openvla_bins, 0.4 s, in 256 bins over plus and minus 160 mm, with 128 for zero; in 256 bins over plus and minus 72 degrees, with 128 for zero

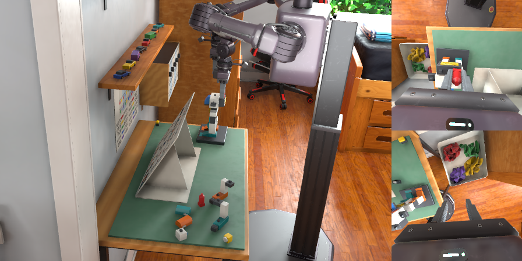R 100 -301 2191, -4 89 45, 28 -42 86, 44. L 118 -159 1957, -4 90 44, -17 43 -89, 20. Base. Camera 954, 4 -89 -45

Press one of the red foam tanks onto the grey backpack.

129 128 128 128 128 128 102 128 138 133 128 128 128 32 128 128 128
